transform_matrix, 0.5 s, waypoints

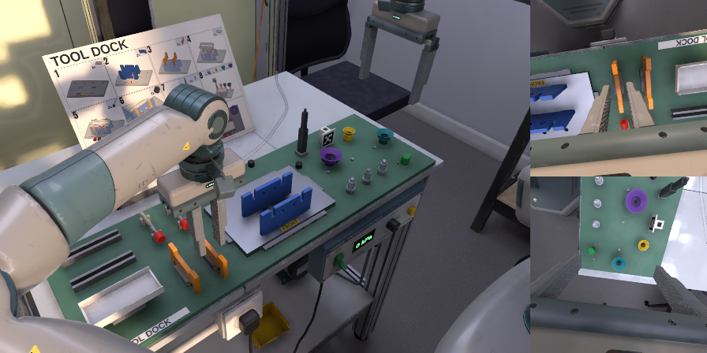R 554 -316 1051, 0 0 -100, 100 2 0, 128. L 495 184 926, 0 0 -100, -2 100 0, 28. Base. Camera 60 400 1485, 60 -46 -65, -60 -80 2
right matrix: -0.016 1.000 -0.001 0.554 1.000 0.016 0.004 -0.316 0.004 -0.001 -1.000 1.051; gripper: 0.128
left matrix: -1.000 -0.018 0.003 0.495 -0.018 1.000 -0.002 0.184 -0.003 -0.002 -1.000 0.926; gripper: 0.028
base: 0.000 0.000 0.000

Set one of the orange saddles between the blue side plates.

right matrix: -0.016 1.000 -0.001 0.554 1.000 0.016 0.003 -0.316 0.003 -0.001 -1.000 1.051
left matrix: -1.000 -0.019 0.003 0.495 -0.019 1.000 -0.003 0.184 -0.003 -0.003 -1.000 0.901
